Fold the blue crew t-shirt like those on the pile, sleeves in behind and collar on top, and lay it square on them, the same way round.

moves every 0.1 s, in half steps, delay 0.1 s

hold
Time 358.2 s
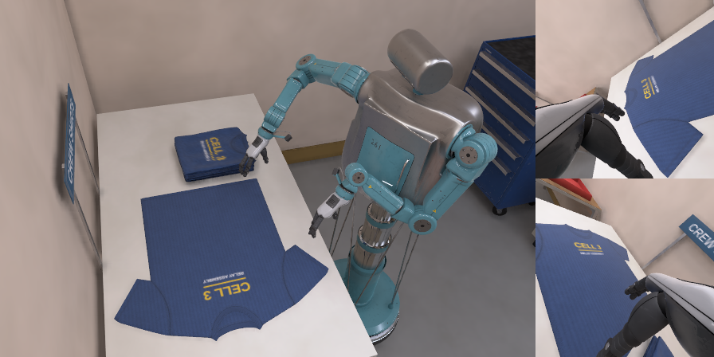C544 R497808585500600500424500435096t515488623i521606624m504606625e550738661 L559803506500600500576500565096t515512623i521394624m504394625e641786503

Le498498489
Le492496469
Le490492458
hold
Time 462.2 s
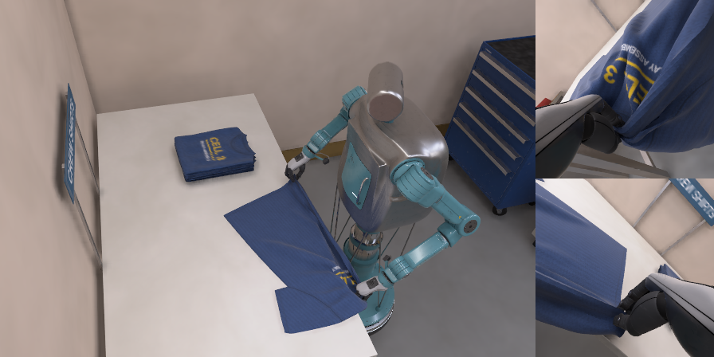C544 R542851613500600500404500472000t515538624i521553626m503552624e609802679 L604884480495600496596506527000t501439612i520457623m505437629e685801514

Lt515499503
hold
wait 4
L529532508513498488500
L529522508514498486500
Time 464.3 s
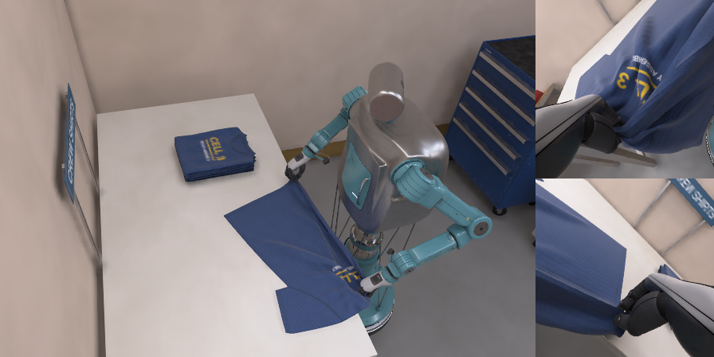C544 R542850612500600500404500472000t515538624i521553626m503552624e609802679 L608874481505600505596494529000t501441614i520458622m505439630e690794506

hold
L504500499500500500500t515500502i499507496m499517491
L504496499t513517508i501490502m499501496
L504494499497500501500t512534511i501469505m499488497
L503490499497500503500t511539510i501466504m500482496
L502488501496500505500t511538504i499471499m500483497
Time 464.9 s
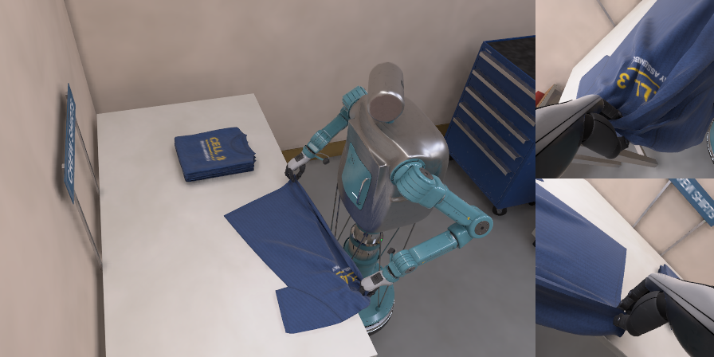C544 R542850612499600500404500472000t515538624i521553626m503552624e609802679 L609873481504600503596495528023t512469624i522433627m504429626e691793507

L500486500496500505500t504518501i499486499m500491499
L500488500497500503500t502507500i499495499
L498488499497500503500t499499500
L500490500i500501500m500501500
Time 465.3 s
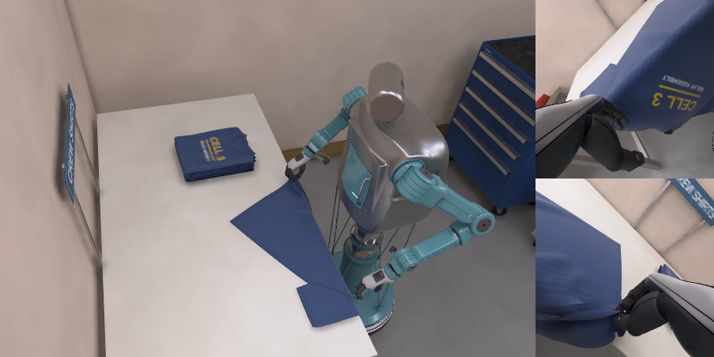C544 R542850612499600500404500472000t515538624i521553626m503552624e609802679 L608870481501600501596499528052t516487624i521420625m504420625e692791508

L500492500
L500496500499500502500
hold
hold
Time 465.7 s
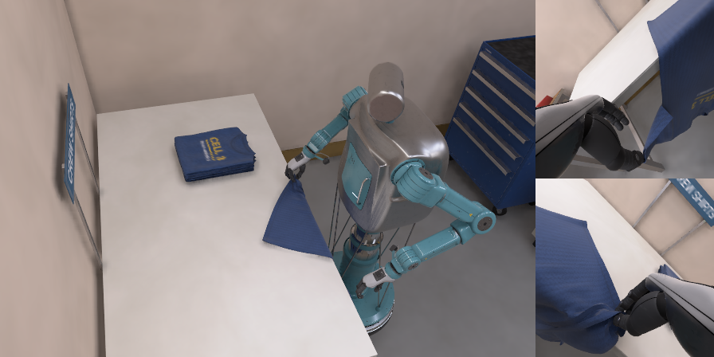C544 R542850612500600500404500472000t515538624i521553626m503552624e609802679 L608869481500600500596500528050t515486624i521421625m504421625e693790509

hold
hold
hold
hold
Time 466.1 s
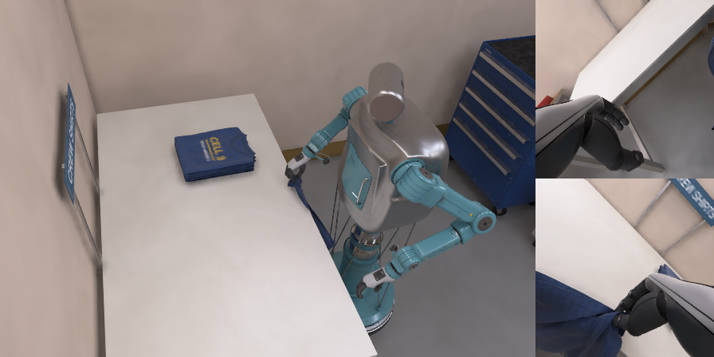C544 R542850612500600500404500472000t515538624i521553626m503552624e609802679 L608869481500600500596500528050t515486624i521421625m504421625e693790509

hold
hold
hold
hold
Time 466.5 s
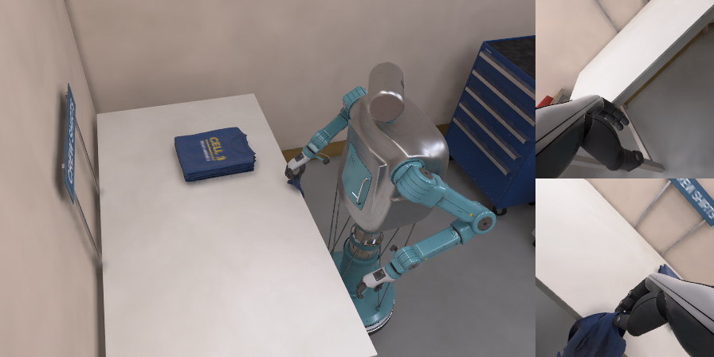C544 R542850612500600500404500472000t515538624i521553626m503552624e609802679 L608869481500600500596500528050t515486624i521421625m504421625e693790509

hold
hold
hold
hold
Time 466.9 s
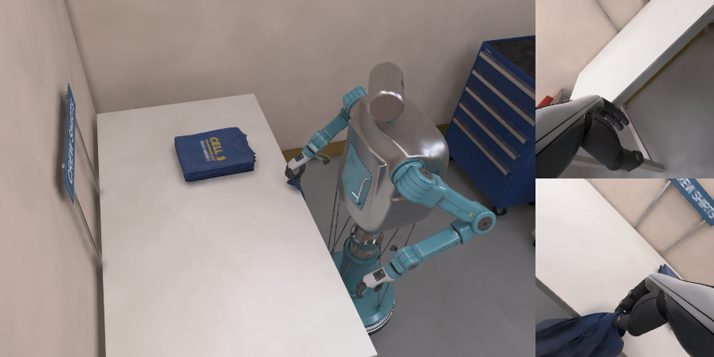C544 R542850612500600500404500472000t515538624i521553626m503552624e609802679 L608869481500600500596500528050t515486624i521421625m504421625e693790509

hold
hold
hold
hold
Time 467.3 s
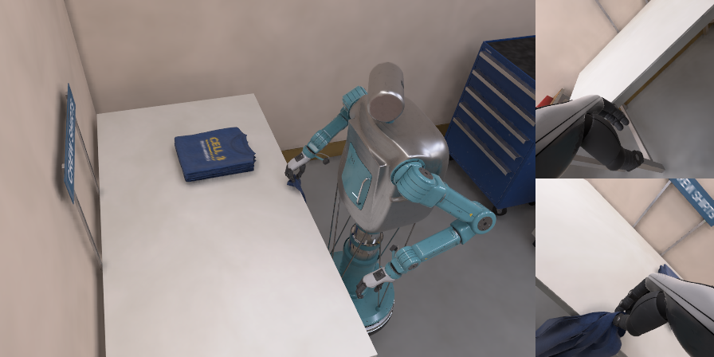C544 R542850612499600500404500472000t515538624i521553626m503552624e609802679 L608869481500600500596500528050t515486624i521421625m504421625e693790509

hold
hold
hold
hold
